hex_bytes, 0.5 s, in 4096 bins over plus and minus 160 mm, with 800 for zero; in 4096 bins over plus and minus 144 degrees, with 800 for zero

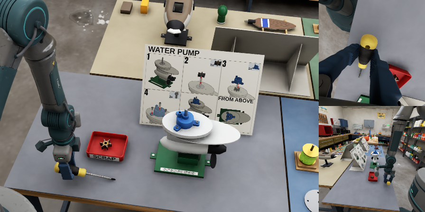R -258 1140 786, 1 100 0, 1 0 100, 32. Base. Camera 1192, 2 73 68, 100 -3 0

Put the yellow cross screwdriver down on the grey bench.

8528049908058097FFFFD800800800
